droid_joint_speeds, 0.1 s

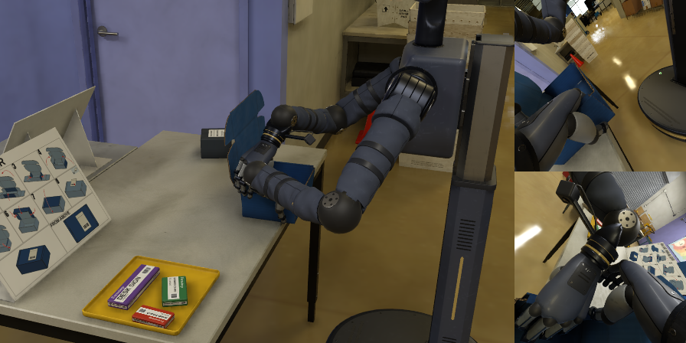R joints 49 0 -67 92 40 -64 -4, 454 197 861, 19 8 -98, 22 97 12, 48, tips 12 16 124, 21 78 125, 4 79 125, -13 79 122, -28 81 109. L joints 23 52 -43 107 95 -69 -70, 374 168 774, -4 -14 -99, 18 97 -14, 7, tips 16 -40 123, 21 -63 125, 4 -60 124, -12 -58 120, -28 -61 109. Torso joints 665. Base. Camera -48 1661 1572, 30 -87 -39, -95 -32 1

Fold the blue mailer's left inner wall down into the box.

[0.02, 0.00, 0.01, 0.07, -0.01, -0.06, 0.04, 0.50, 0.013, 0.004, 0.000, 0.000, 0.000, 0.000, 0.000, 0.000, 0.000, 0.000, 0.000, 0.000, 0.000, 0.000, 0.000, -0.01, 0.02, 0.00, 0.05, -0.01, 0.01, 0.03, 0.91, 0.000, 0.028, 0.006, 0.000, -0.025, 0.000, 0.000, -0.019, 0.000, 0.000, -0.019, 0.000, -0.001, -0.020, 0.000, 0.000, 0.000, 0.000, 0.00]
